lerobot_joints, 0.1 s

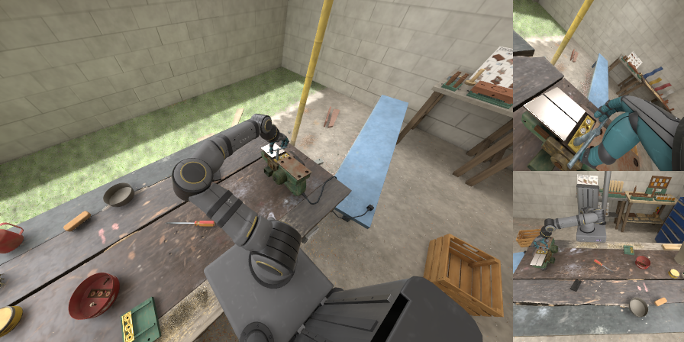R joints -28 67 -90 107 54 49 24, 388 -319 1004, 1 0 -100, -10 -99 0, 54, tips 9 6 104, 20 72 105, 7 73 105. Torso joints 594. Base. Head -38 52. Camera 0 111 1560, 49 -39 -78, -62 -78 0
{"j1.pos": -28.1, "j2.pos": 67.2, "j3.pos": -89.7, "j4.pos": 107.2, "j5.pos": 54.1, "j6.pos": 48.5, "j7.pos": 24.3, "grip.pos": 67, "thumb_x.pos": 9.4, "thumb_y.pos": 6.3, "thumb_z.pos": 104.0, "index_x.pos": 20.0, "index_y.pos": 71.8, "index_z.pos": 105.3, "middle_x.pos": 6.9, "middle_y.pos": 73.3, "middle_z.pos": 105.1, "t1.pos": 594.2, "forward.pos": 0.0, "left.pos": 0.0, "turn_left.pos": 0.0, "pan.pos": -38.3, "tilt.pos": 51.5}

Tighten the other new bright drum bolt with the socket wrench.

{"j1.pos": -28.4, "j2.pos": 66.1, "j3.pos": -89.4, "j4.pos": 107.8, "j5.pos": 54.2, "j6.pos": 47.4, "j7.pos": 22.6, "grip.pos": 64, "thumb_x.pos": 17.4, "thumb_y.pos": 7.3, "thumb_z.pos": 105.0, "index_x.pos": 20.1, "index_y.pos": 71.6, "index_z.pos": 105.1, "middle_x.pos": 3.9, "middle_y.pos": 70.3, "middle_z.pos": 105.1, "t1.pos": 594.6, "forward.pos": 0.2, "left.pos": 0.0, "turn_left.pos": 0.0, "pan.pos": -38.2, "tilt.pos": 51.5}
